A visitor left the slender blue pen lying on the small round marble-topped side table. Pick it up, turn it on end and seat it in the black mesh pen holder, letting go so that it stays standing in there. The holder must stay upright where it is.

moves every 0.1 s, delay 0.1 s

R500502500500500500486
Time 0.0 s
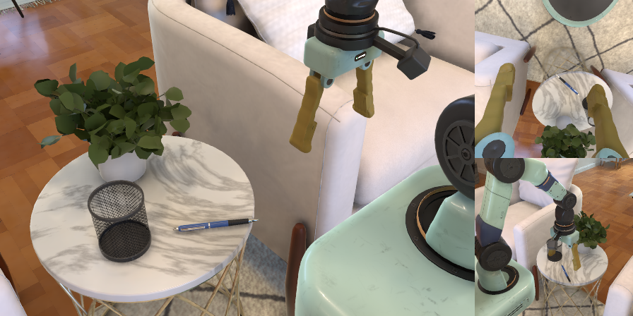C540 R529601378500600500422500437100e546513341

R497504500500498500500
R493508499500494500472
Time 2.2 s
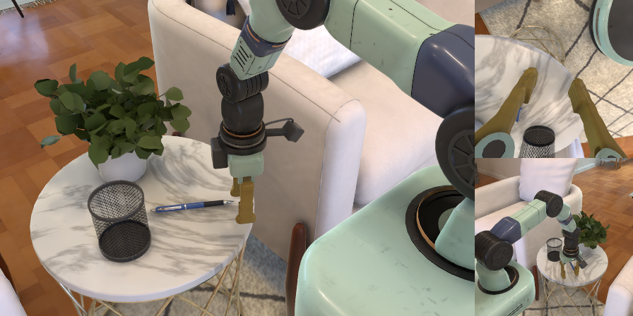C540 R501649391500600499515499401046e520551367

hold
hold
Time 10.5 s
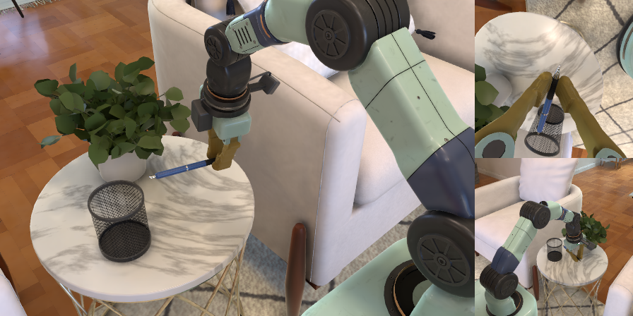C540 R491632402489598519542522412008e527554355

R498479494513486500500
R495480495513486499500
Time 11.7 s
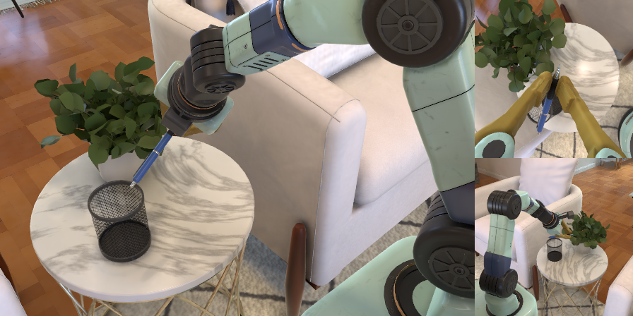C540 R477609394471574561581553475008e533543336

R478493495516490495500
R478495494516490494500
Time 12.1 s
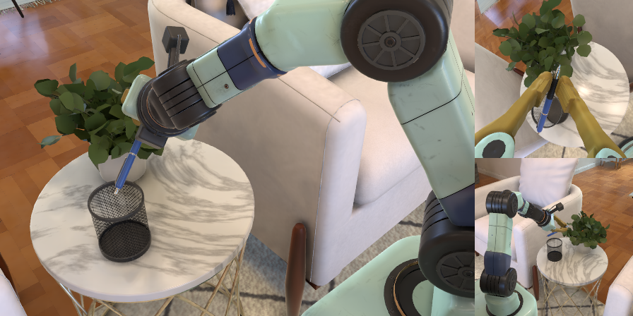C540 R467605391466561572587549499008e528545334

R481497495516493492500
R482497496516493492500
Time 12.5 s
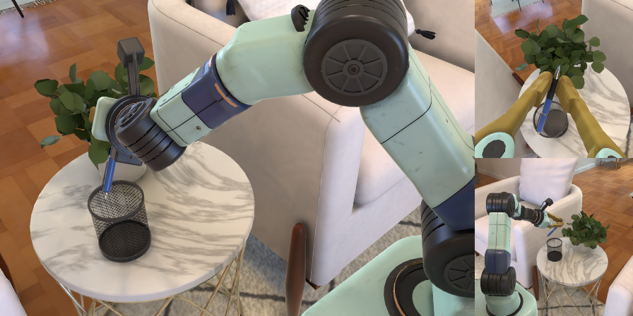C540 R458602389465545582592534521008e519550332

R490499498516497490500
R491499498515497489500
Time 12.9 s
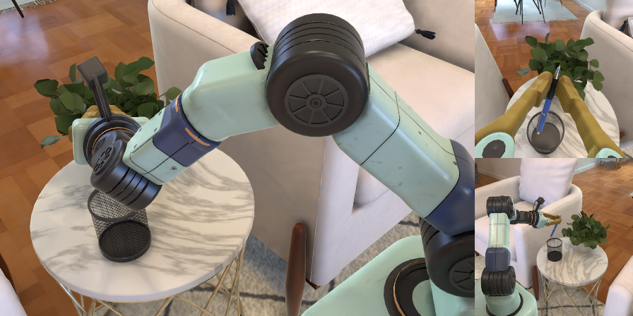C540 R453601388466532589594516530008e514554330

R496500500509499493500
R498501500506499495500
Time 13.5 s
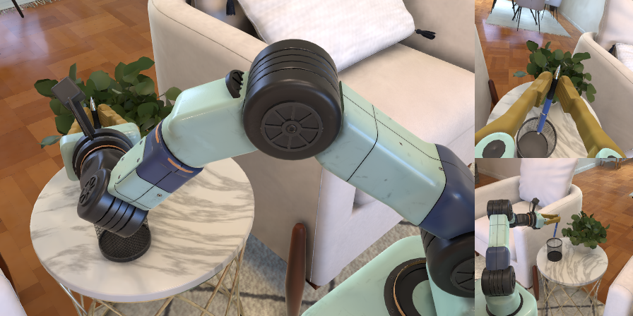C540 R451601387468523592595500533008e510558329

R501511500
R501522500
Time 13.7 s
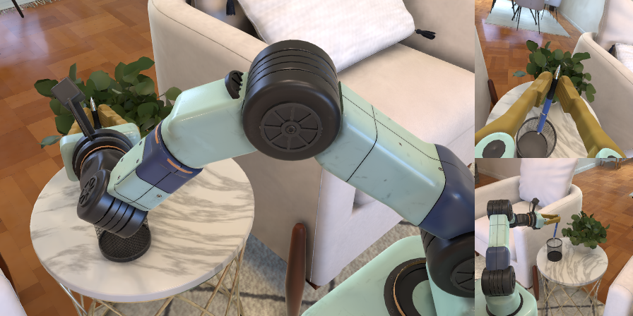C540 R451601387468523592595500532008e510558329

R501532500
R501536500
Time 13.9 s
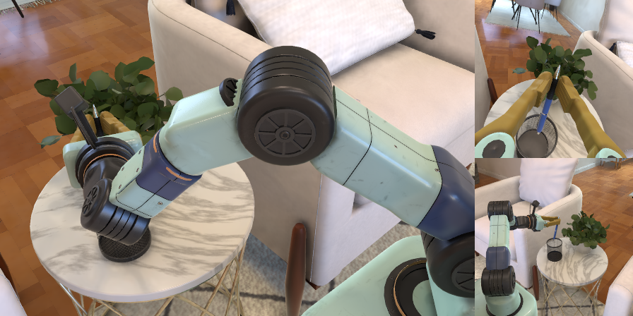C540 R452605387468523592595500532008e508561329

R501538500
R500537500
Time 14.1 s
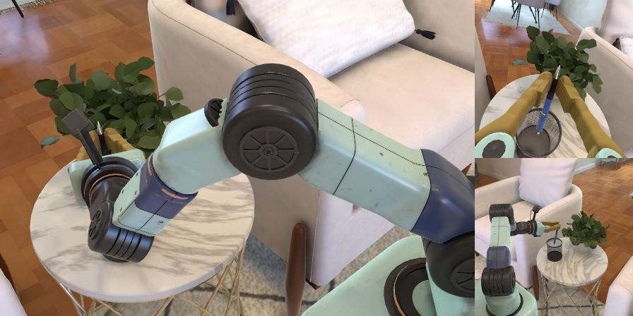C540 R452613387468522592595500532008e505565330

R500532500
R500526500
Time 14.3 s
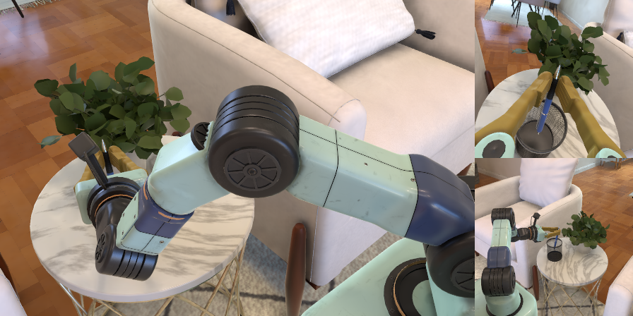C540 R452620387468522592595500532008e503570330

R500519500
R500514500
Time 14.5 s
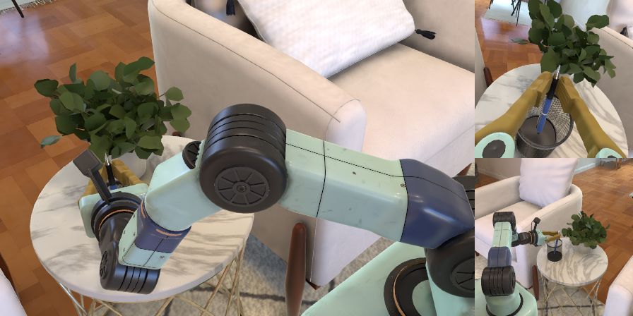C540 R452627387469522592595500532008e500576330

R500509500
R500505500
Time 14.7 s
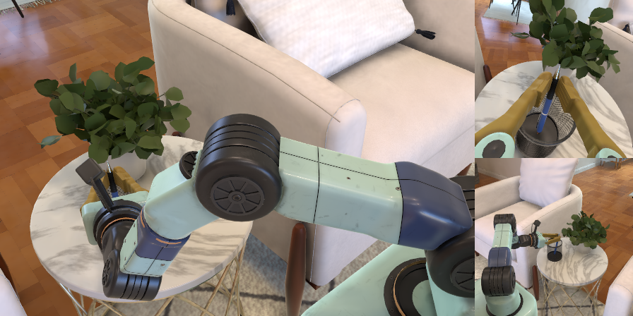C540 R452629387468522592595500532008e500577330

R500503500
hold
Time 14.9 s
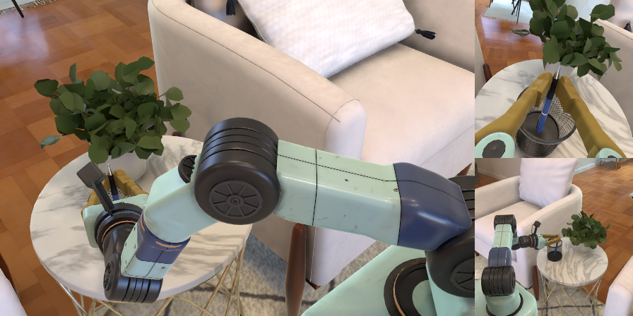C540 R452630387468522592595500532008e500577330

hold
R500502500500500500522
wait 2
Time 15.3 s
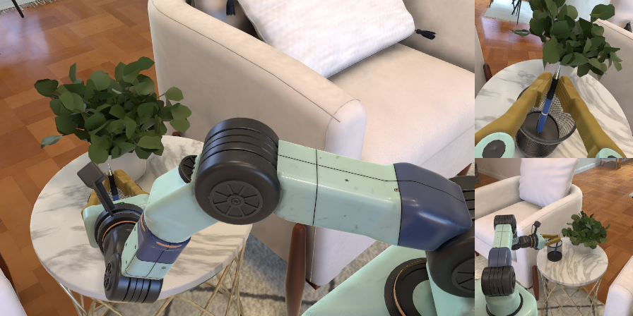C540 R452630387468522592595500533008e500577330

hold
hold
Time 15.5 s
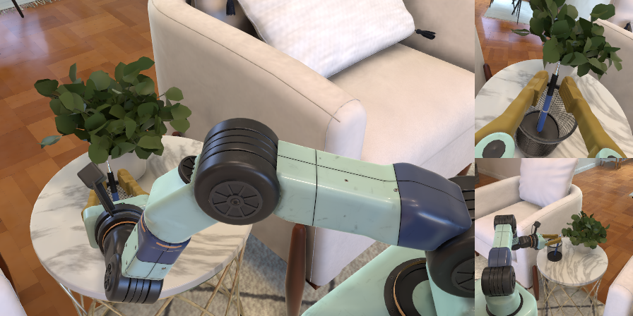C540 R452630387468522592595500533028e500577330

hold
R501497497500500500525
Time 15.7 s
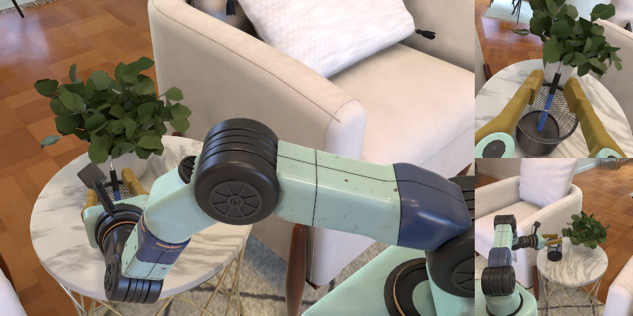C540 R452630387468522592595500533030e500577330

R503490491
R504479485
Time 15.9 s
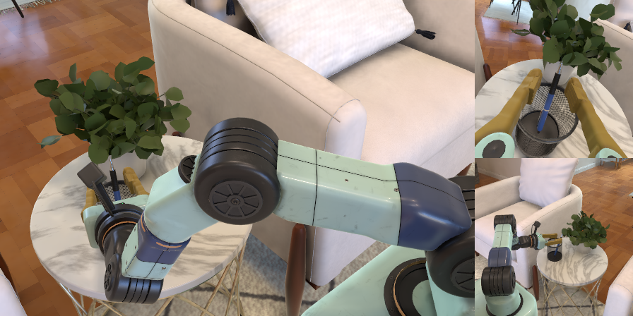C540 R452629387468522592595500533044e500577330

R505470481
R506465481
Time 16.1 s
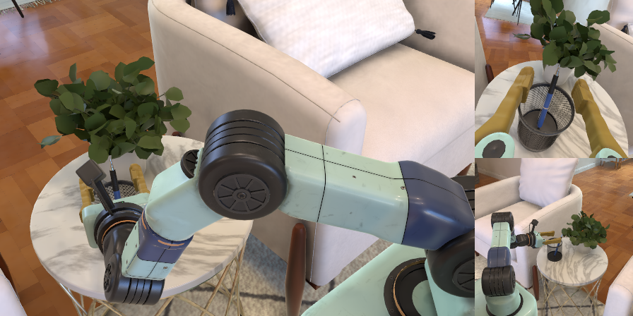C540 R453625383468522592594500533055e501573328

R507463482
R506467486500501500500
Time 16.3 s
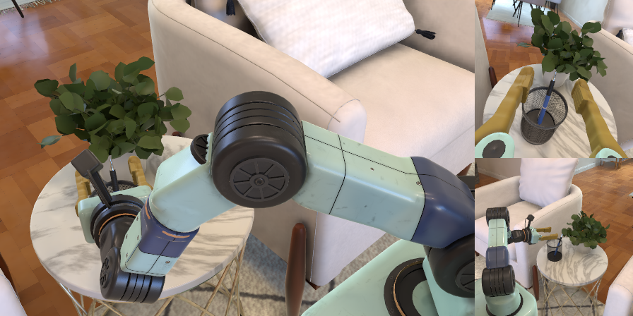C540 R454617379468522592594500533055e505566325

R504474489
R502483493
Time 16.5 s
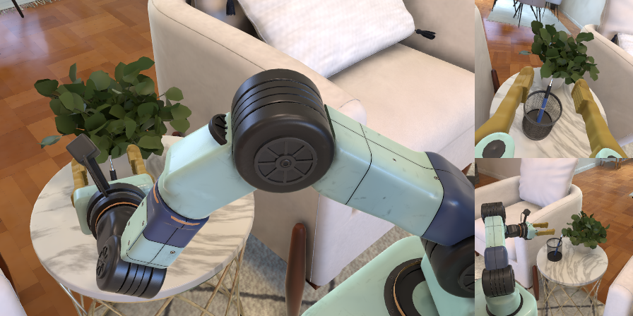C540 R456610376468523592594500533055e508560323

hold
hold
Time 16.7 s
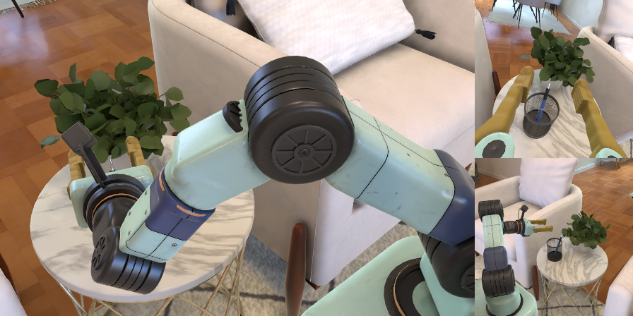C540 R456605374468523592595500532055e510558322

hold
hold
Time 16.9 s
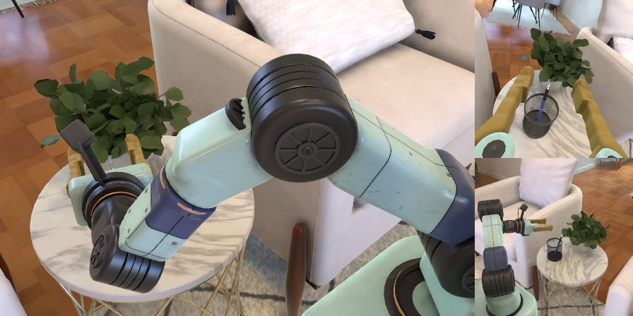C540 R456605374469523592595500532055e511558322

hold
hold
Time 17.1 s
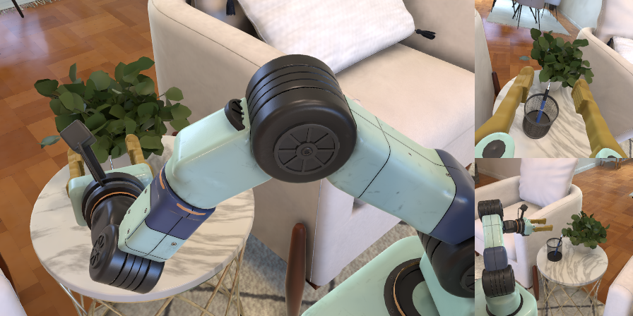C540 R456605374469523592595500532055e510558322

hold
hold
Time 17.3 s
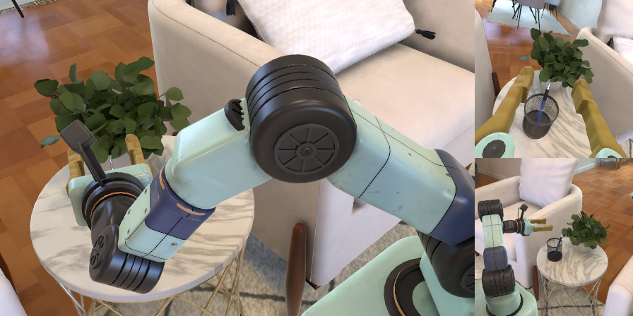C540 R456605374469522592595500532055e510558322

hold
hold
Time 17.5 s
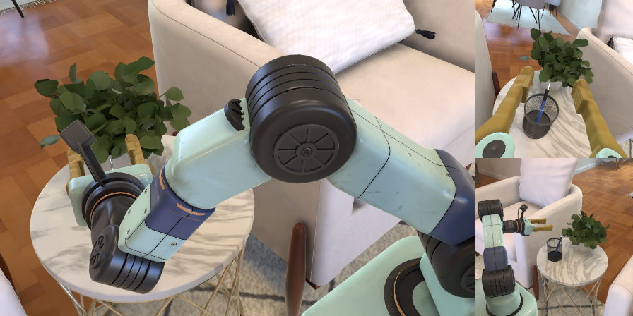C540 R456605374469522592595500532055e510558322

hold
hold
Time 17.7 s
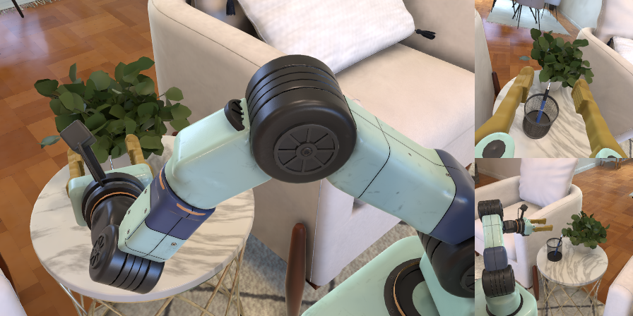C540 R456605374469522592595500532055e510558322

done
